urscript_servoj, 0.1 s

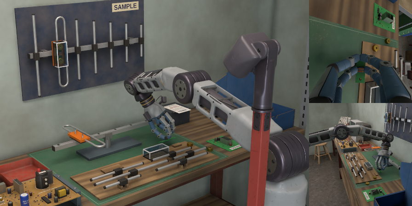R joints 6 71 37 -24 93 168, 997 -169 52, -37 -37 -85, -90 -8 43, 0, tips 18 -7 144, 18 5 143, -18 14 147, -18 -14 147. Torso joints 318. Base. Camera -450 1071 806, 74 -60 -31, -63 -78 0
servoj([0.0965, 1.2347, 0.6423, -0.4202, 1.6304, 2.9350])
rq_move(255)
set_thumb([0.018, -0.007, 0.144])
set_index([0.018, 0.005, 0.143])
set_middle([-0.018, 0.014, 0.147])
set_ring([-0.018, -0.014, 0.147])
set_torso([0.318])
set_base([0.000, 0.000, 0.0000])

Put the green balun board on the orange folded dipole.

servoj([0.0961, 1.2380, 0.6169, -0.4214, 1.6523, 2.9265])
rq_move(244)
set_thumb([0.018, -0.012, 0.146])
set_index([0.018, 0.011, 0.146])
set_middle([-0.018, 0.010, 0.146])
set_ring([-0.018, -0.010, 0.146])
